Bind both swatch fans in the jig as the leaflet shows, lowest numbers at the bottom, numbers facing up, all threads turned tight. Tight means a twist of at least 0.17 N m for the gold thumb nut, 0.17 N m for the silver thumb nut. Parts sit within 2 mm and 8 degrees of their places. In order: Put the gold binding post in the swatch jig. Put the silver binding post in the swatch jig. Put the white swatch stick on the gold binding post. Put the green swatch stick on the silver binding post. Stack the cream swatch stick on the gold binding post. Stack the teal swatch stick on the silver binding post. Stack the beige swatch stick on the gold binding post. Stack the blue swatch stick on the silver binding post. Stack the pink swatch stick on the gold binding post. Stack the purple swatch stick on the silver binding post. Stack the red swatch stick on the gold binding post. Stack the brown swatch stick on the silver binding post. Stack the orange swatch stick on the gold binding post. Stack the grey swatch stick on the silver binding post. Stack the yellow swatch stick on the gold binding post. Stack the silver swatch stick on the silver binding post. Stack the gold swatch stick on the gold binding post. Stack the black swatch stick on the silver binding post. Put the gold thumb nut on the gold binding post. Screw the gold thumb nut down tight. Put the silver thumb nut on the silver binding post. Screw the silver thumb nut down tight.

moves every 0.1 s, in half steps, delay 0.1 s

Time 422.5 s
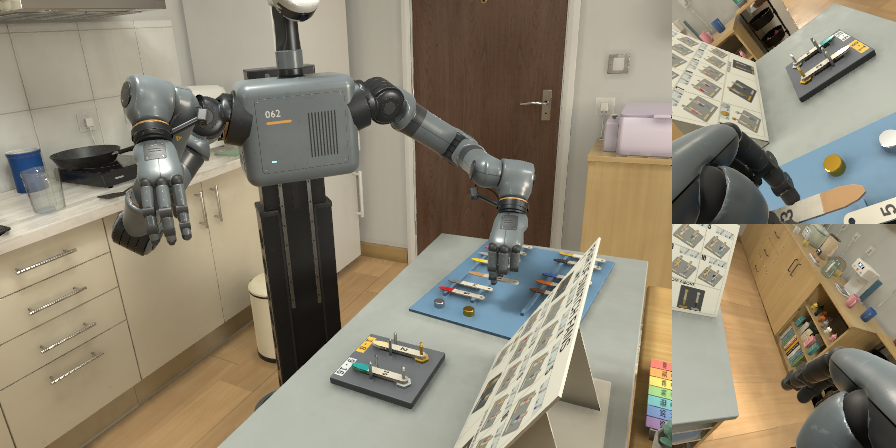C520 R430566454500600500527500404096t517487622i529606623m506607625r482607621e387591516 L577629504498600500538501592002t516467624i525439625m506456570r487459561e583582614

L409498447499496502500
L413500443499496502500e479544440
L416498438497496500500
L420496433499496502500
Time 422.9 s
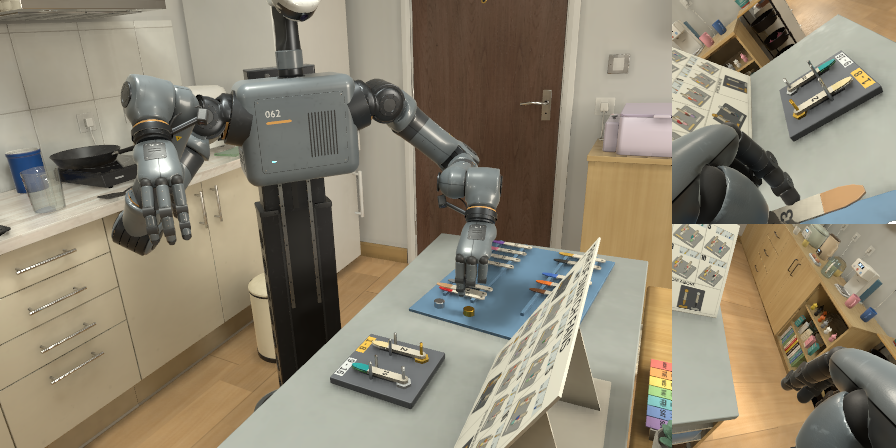C520 R430566454500600500527500404096t517487622i529606623m506607625r482607621e387591516 L557628492497600500535501594002t516467624i525439625m506456570r487459561e580590602

L424494429499496502500
L428494427
L426494426499496502500
L428496430499496502500
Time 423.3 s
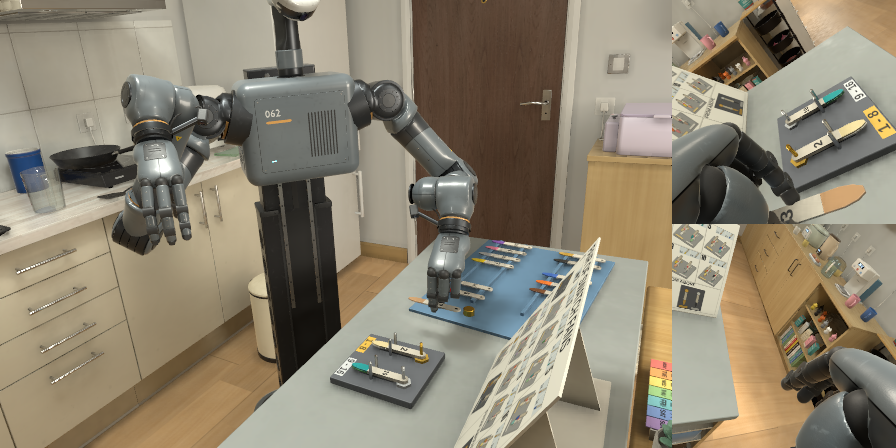C520 R430566454500600500527500404096t517487622i529606623m506607625r482607621e386591516 L540627477497600499533502594002t516467624i525439625m506456570r487459561e575597584

L434504439497496500500
L444514452
L461522472500498500500
L477526487
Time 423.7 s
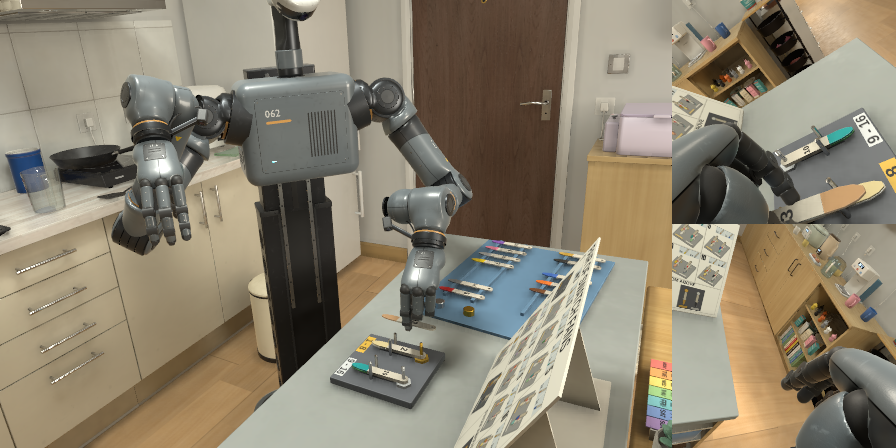C520 R429566454500600500527500404096t517487622i529606623m506607625r482607621e386591516 L526629463496600499530503595002t516467624i525439625m506456570r487459561e567600569

L488518496
hold
hold
hold
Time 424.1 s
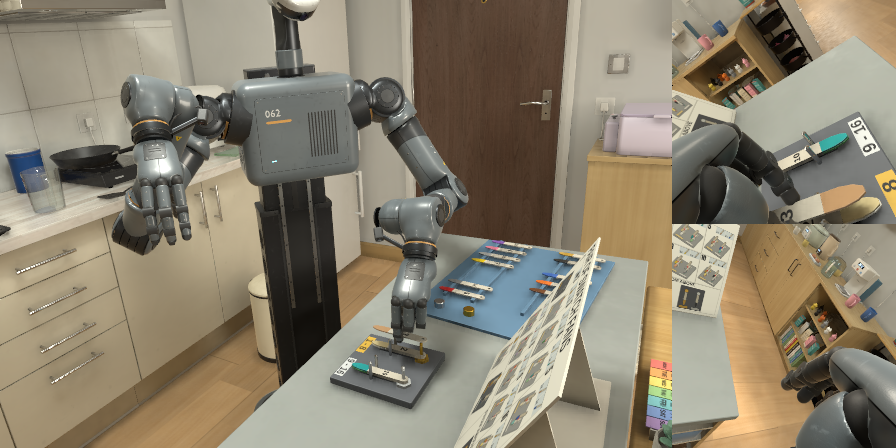C520 R430566454500600500527500404096t517487622i529606623m506607625r482607621e386591516 L523632462496600499530502595002t516467624i525439625m506456570r487459561e564601567

L497504500500498500500
L493508499501496498500t502496499m500500499
L494510501
L497508500
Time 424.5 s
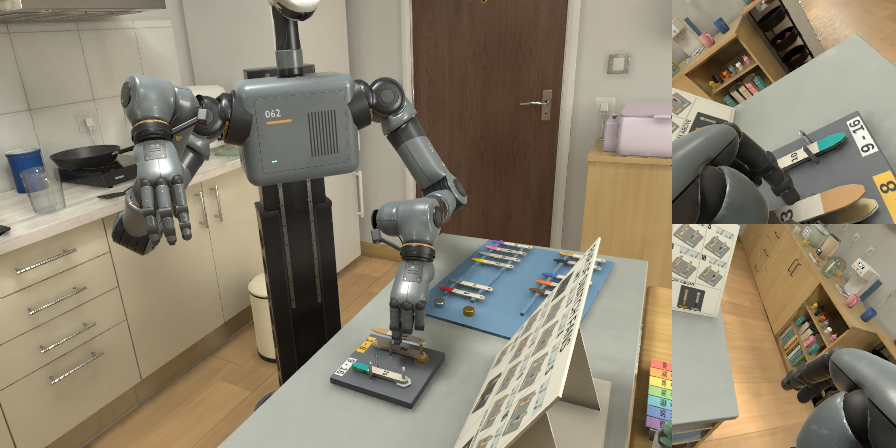C520 R430566454500600500527500404096t517487622i529606623m506607625r482607621e386591516 L522633462497600499528502596002t516467624i525439625m506456569r487459561e563601567

L500508500
L502506501
L502504501
hold
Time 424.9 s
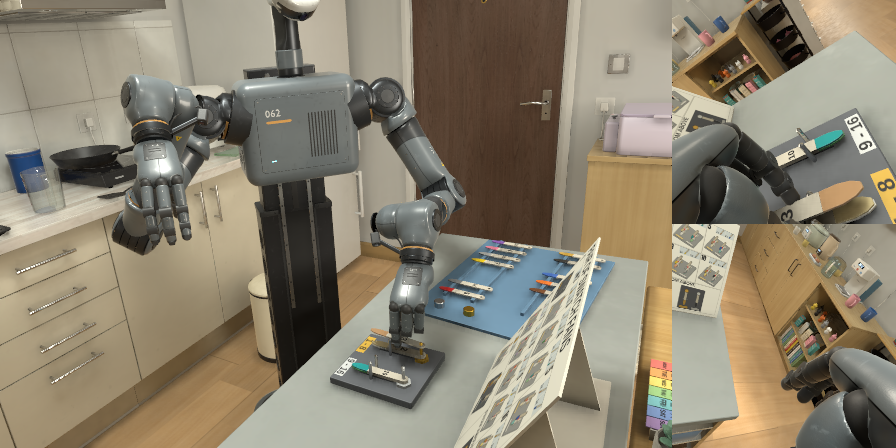C520 R430566454500600500527500404096t517487622i529606623m506607625r482607621e386591516 L522635462497600499528502596003t517467624i525439625m506456569r487459561e563602567

hold
L500500500
L500502500
L500510500
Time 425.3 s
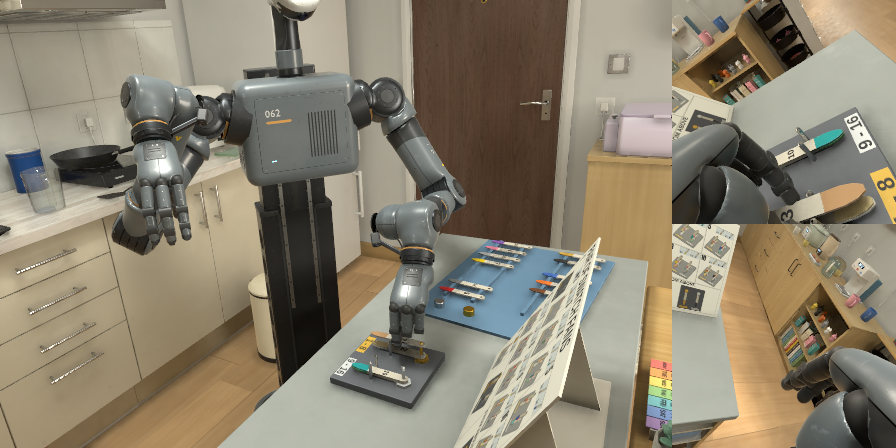C520 R430566454500600500527500404096t517487622i529606623m506607625r482607621e386591516 L522635462497600499528502596003t517467624i525439625m506456569r487459561e563602567

L500520500
L500522500
L499518502
L499510502
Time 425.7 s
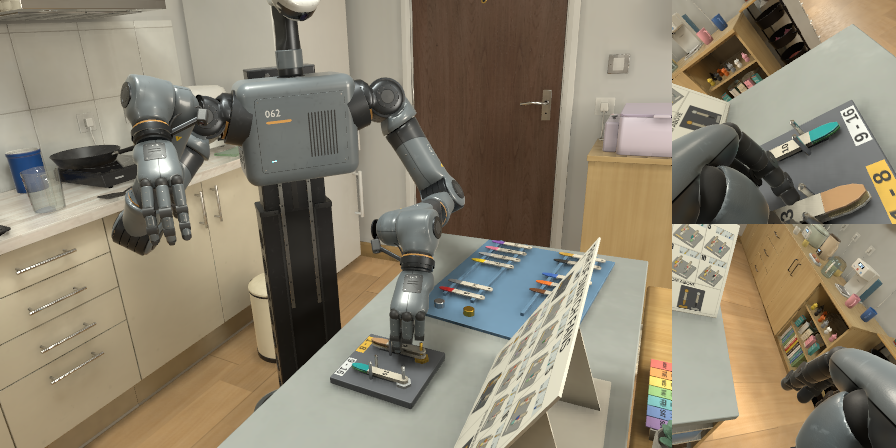C520 R430566454500600500527500404096t517487622i529606623m506607625r482607621e386591516 L522639462497600499528501596003t517467624i525439625m506456569r487459561e562602568

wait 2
Lt501498499i500503499
Lt500501500i500501500
Li500499500
Lt500501500i500498500
